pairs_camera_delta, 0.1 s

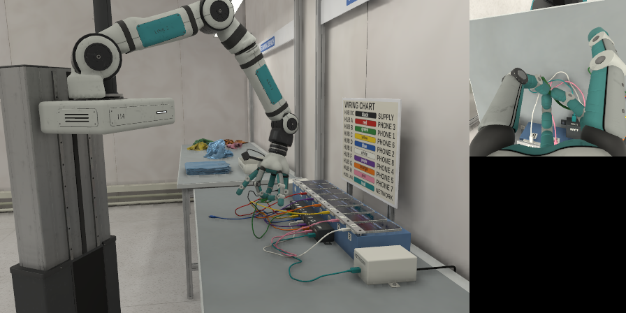R 97 137 1274, -26 96 -9, 72 26 65, 8, tips 0 -9 130, 94 -30 143, 9 9 132, -9 9 132, -94 -31 143. Base. Camera 1366, -3 -99 -16

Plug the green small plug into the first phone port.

position x=+1 y=+0 z=+1 grip=-4 thumb thumb_x=+0 thumb_y=+0 thumb_z=+0 index index_x=+0 index_y=+0 index_z=+0 middle middle_x=-3 middle_y=-1 middle_z=-2 ring ring_x=+3 ring_y=-1 ring_z=-2 little little_x=+0 little_y=+0 little_z=+0 | base forward=-28 left=+23 turn_left=-1.4
